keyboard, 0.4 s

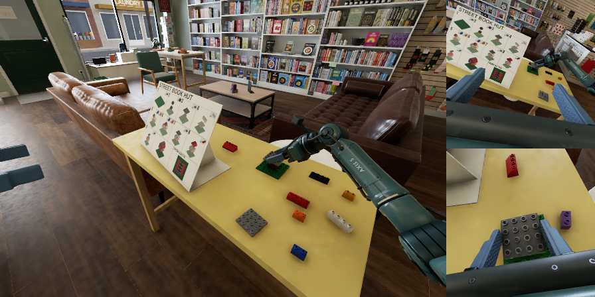R 195 391 548, -56 68 48, 65 0 76, 63. L -298 164 215, 62 18 77, 79 -13 -61, 110. Base. Camera 452, 0 55 84, 100 0 0

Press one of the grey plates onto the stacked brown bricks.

R> r2 i1 z14
